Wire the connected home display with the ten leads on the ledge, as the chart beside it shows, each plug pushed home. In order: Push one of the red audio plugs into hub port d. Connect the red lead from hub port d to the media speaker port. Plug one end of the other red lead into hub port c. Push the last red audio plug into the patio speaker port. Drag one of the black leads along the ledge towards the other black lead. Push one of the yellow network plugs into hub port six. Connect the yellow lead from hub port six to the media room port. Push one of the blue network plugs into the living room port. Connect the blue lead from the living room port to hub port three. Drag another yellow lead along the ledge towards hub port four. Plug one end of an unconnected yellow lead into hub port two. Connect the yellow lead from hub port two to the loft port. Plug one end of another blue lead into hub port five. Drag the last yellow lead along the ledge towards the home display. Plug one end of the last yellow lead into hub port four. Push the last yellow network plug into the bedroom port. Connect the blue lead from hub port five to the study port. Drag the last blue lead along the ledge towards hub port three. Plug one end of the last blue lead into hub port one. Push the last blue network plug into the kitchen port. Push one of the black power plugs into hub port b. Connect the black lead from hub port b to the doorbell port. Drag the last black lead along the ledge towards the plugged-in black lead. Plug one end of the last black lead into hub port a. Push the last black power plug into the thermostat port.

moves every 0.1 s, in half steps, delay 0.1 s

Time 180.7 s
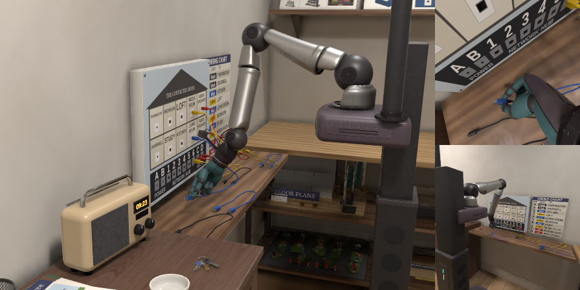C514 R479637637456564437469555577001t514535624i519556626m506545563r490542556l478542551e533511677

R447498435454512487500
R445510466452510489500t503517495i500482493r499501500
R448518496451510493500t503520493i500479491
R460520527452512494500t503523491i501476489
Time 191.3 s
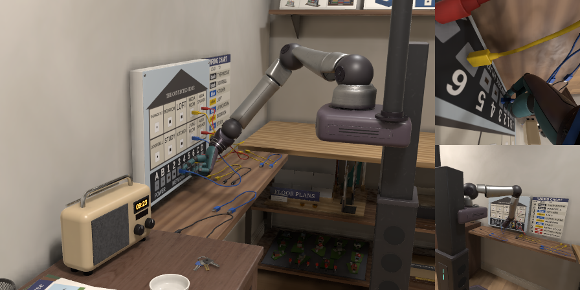C514 R471629685409509459519596480000t507542622i516560628m506545563r490544556l478542551e569529716

R483492505
hold
R484492503
hold
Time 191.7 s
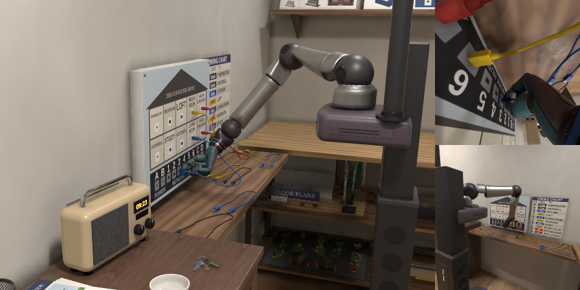C514 R471629685409509459519596480000t507542622i516561628m506545563r490544556l478542551e569529715

hold
R492492500
R499494499t511525489e514504506
R500494497t510517493i505470487m500500502r500499502l500499501e515508508
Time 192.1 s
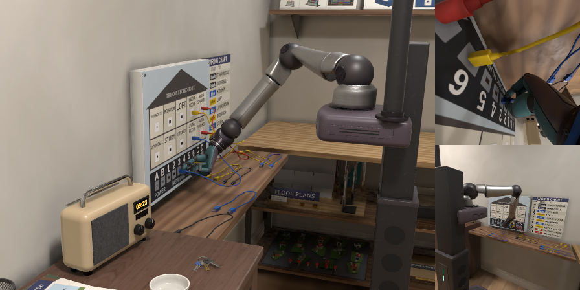C514 R471629685409509459519596480000t507542622i516561628m506545563r490544556l478542551e570529716

Rt508499500i501490495m500499504r500498506l501498503
Rt507487502i499505498m500499509r500496507l501498507
Rt507486502i499506498m500499505r500498508l500499504
Rt504487501i499506498r500499506
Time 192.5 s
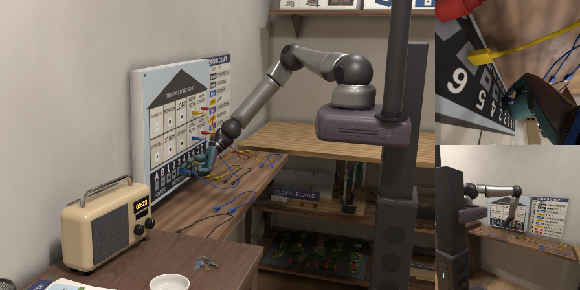C514 R471629685409509460518596480005t513535623i515565626m506544570r490540563l479540557e571529716

Rt504489502m500500502l500500502
Rt504491502i500501500r500501503
Rt504492502i500499501
Rt505492502m500500502l500500501
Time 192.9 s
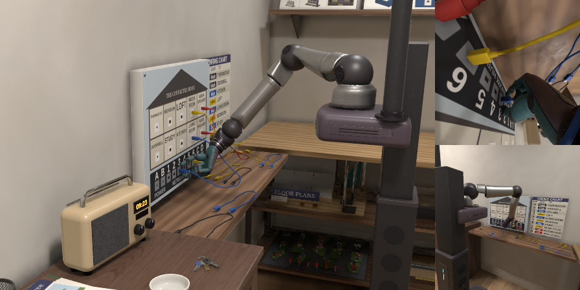C514 R471629685409508460518596480012t513529624i515568625m506543572r490540568l478540558e571530716

Rt505492501m500500502
Rt506492502m500500502
Rr500500499
hold
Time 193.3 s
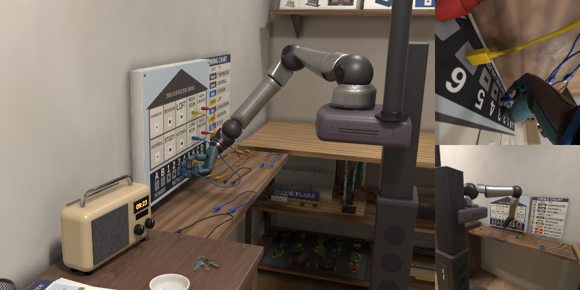C514 R471629685409508460518596480012t513528624i515567626m506543574r490541567l478540559e571530717

Rt506492501r500500498
Rt507492501
R504498499
R516498494
R536498489504500499500t507491501i500501500
R556498482510498496500t505494501
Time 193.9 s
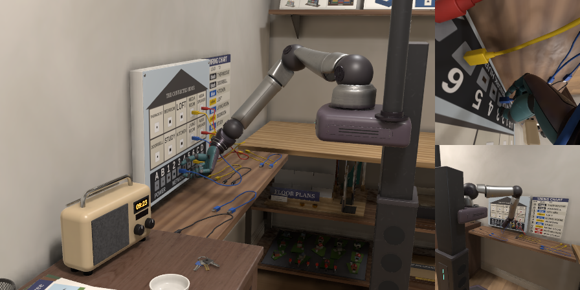C514 R473629684409509460518596480019t519521625i515567626m506543574r490541566l478540559e573529717

R565496480520496496500t498501500
R563496481529494493500t495505500
R552494486535492491500t495505499i500501500
R539494490540490488500
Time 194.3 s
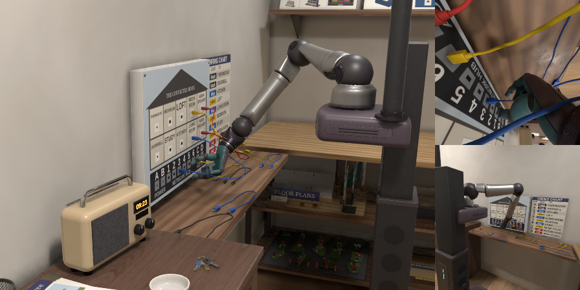C514 R483629681410518459522597495017t516523625i515568626m506543574r490541566l478540559e577523718

R527494492545490487500i500501500
R520492493546490489500
R516492494547490487500
R513492494547490487500
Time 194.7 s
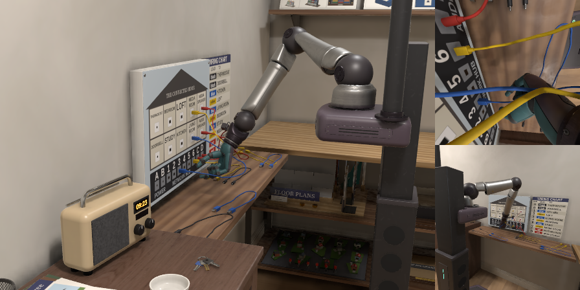C514 R487628680415535461528594521016t515525624i515568626m506543574r490541566l478540559e569511712

R509492492547492487500
R506492492547492487500
R505490493549494489500
R505488493549494489500
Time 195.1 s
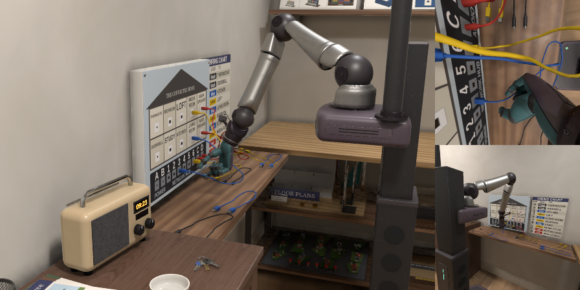C514 R489628679420551468534582547016t515525624i515569626m506543574r490541566l478540559e555500698

R503488492547494490500
R503486492547494490500
R503482489547494490500
R505478488549494489500
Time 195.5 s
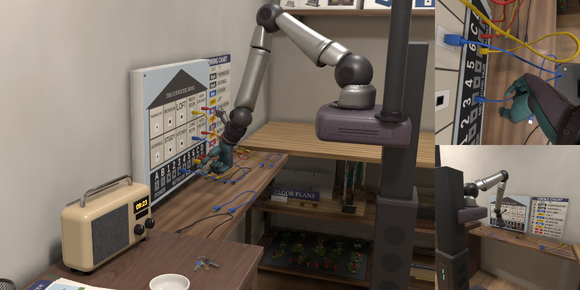C514 R489626678425563481536563568016t515525624i515569626m506543574r490541566l478540559e543494680

R504474486549494489500
R507468483549494489500
R508456479549494491500
R509442474549494491500
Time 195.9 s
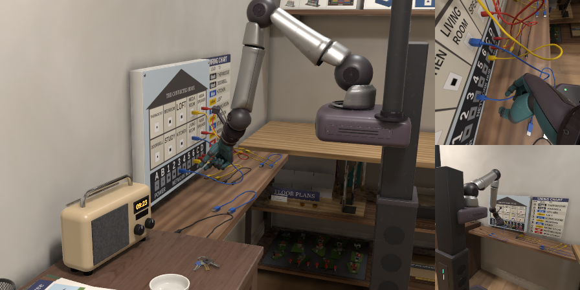C514 R490621676430571497536539585016t515525624i515569626m506543574r490541566l478540559e535490660

R510422469547494493500
R513396470544496493500
R516376470537496494500
R519364473529498496500
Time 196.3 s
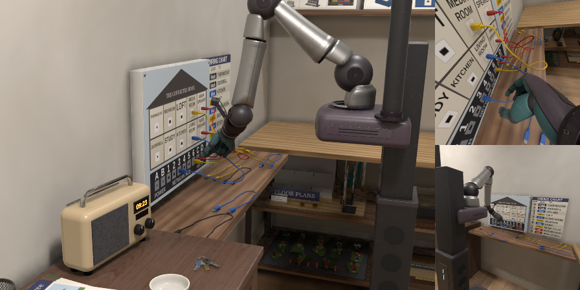C514 R492606672433573513534515593016t515525624i515569626m506543574r490541566l478540559e538481645

R518362476521498497500
R518360478517498498500
R517370480514498498500
R515388484511498498500
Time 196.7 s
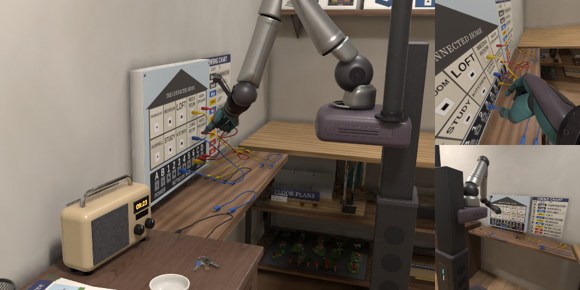C514 R494583668434572521533503594016t515525624i515569626m506543574r490541566l478540559e553466639

R510418491507500499500
R507454496
hold
hold
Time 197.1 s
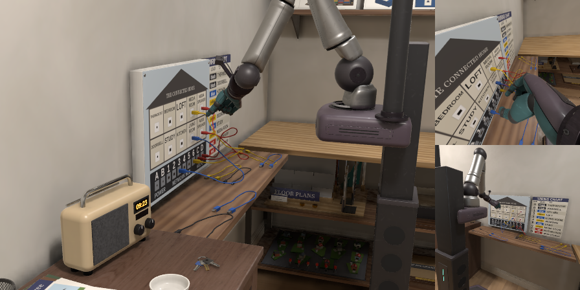C514 R496572667435572523533500594016t515525624i515569626m506543574r490541566l478540559e562460638

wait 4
R503498503
hold
hold
Rt500499500i500502500
Rt499491502i499511502
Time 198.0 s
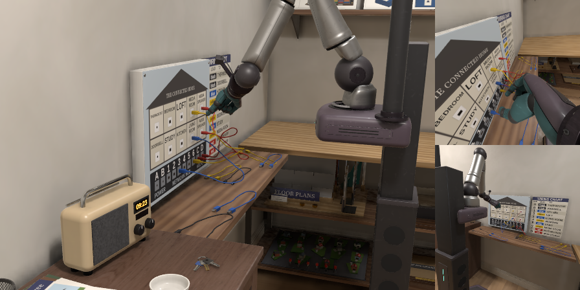C514 R496572667435572523533500594017t515525624i515569626m506543574r490541566l478540559e562460638

Rt499478502i499524501
Rt500469499i500531498
Rt501473497i501525496
hold
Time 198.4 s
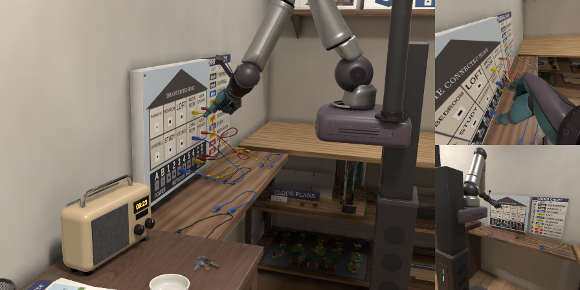C514 R496572667435572523533500594062t515495625i515601625m506543574r490541566l478540559e562460638

Rt500493498
hold
hold
hold
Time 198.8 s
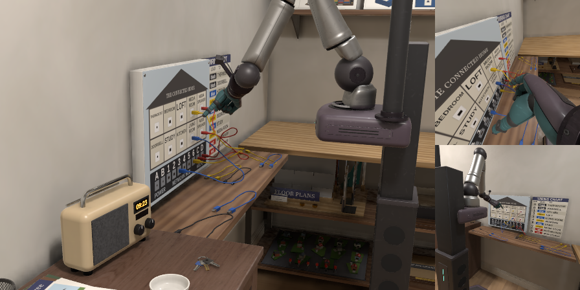C514 R496572667435572523533500594071t515488623i515605624m506543574r490541566l478540559e562460638

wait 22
Rt500502501i500498501
R505500503t500515501i500483499
R504500504500498500500t500516499
R505500506t500513498i500487495
R504500507t500508493i501487483
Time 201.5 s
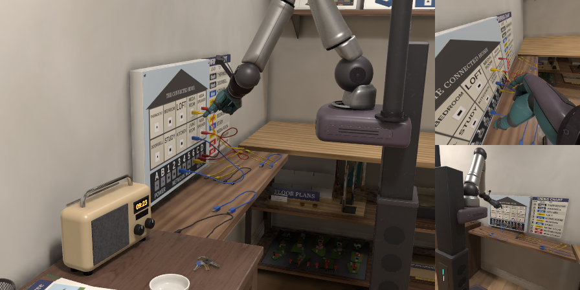C514 R496573667435572523533500594048t515503624i515589623m506543574r490541566l478540559e562460638

R505500509499498501500t501511486i501489485
R506500510t501510485i501490489
R505502512499496501500t501511489i501491497
R506502513t501511495i501488500
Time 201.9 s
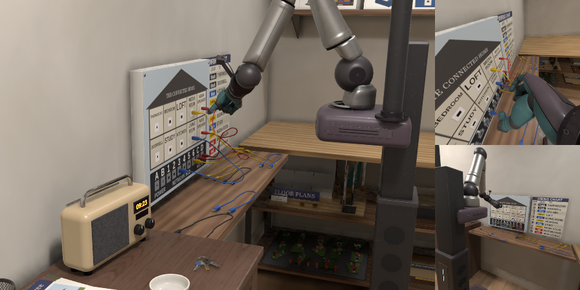C514 R496573668434572522532501595029t517515609i517575607m506543574r490541566l478540559e563460639

R506502513500496500500t501511499i501490501
R506502516500496500500t501509500i501495501
R507502517499494501500t500506500i500497500
R509504519t500505500
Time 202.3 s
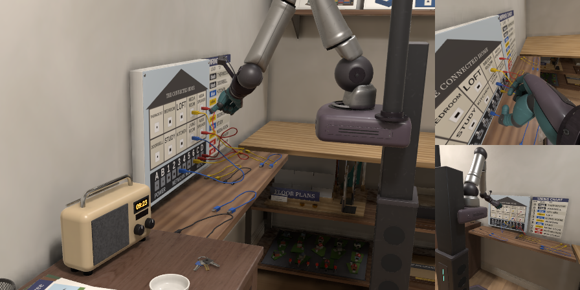C514 R497573670434572520529501596011t518528607i518564608m506543574r490541566l478540559e563460640

R509504522499494501500t500498499i501495498m500500499l501500500
R509504522499494501500t500499500i500499500m499500500l501500501
R508504525499492501500t500501498i500496498l501500500
R508504527497492500500t501509496i501493496m500500497r500500497l500500498
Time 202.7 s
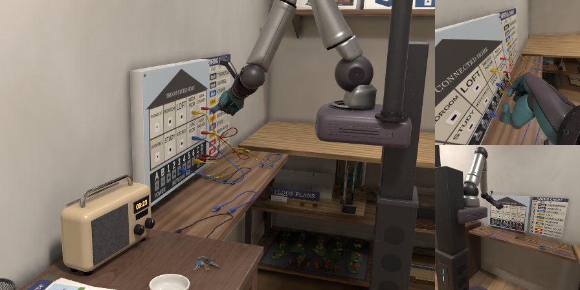C514 R497574674432572517526502597009t517529606i518561607m506543574r490541566l479539559e564459641

R510506529497492500500t500502500i500502500m500500501r500499500l500499500
R509506532497492500500i499504502r500500501
R509508532499490501500
R511508533499490501500l500500501
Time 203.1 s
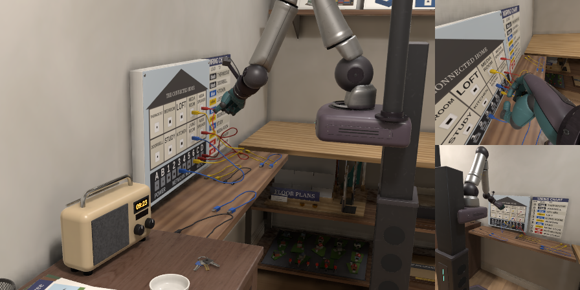C514 R499575678432572513521503598005t517532606i518562607m506543574r490540566l479539559e564459644

R512510535499490501500
R512510538499490501500
R512512540499488501500
R510512542499488501500
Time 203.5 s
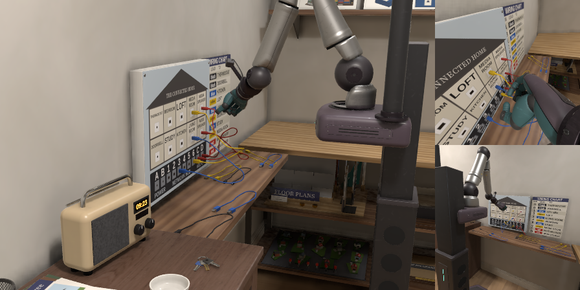C514 R500578684430571507514504599006t517532606i518562608m506543575r490540566l478539560e564460648

R513514545497488500500
R511514546497488500500
R511516549499486501500
R511516552499484501500
